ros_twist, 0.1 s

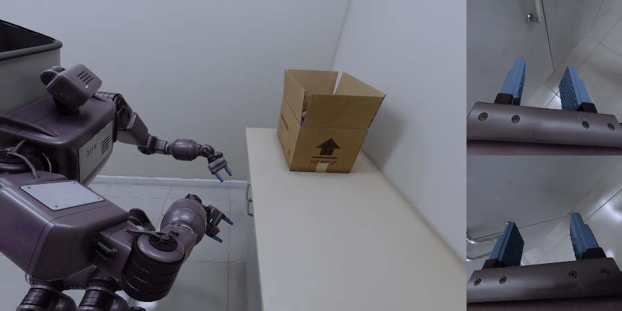R 621 -66 793, 69 0 -72, -52 -69 -50, 64. L 618 298 761, 62 -59 -52, -78 -56 -30, 48. Camera 633 -596 1494, 2 83 -55, 100 1 4

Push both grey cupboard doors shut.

right_twist: {linear: {x: 0.000, y: 0.000, z: 0.000}, angular: {x: 0.00, y: 0.00, z: 0.00}}
right_gripper: {position: 0.070}
left_twist: {linear: {x: -0.004, y: -0.001, z: 0.001}, angular: {x: 0.00, y: 0.00, z: 0.00}}
left_gripper: {position: 0.068}
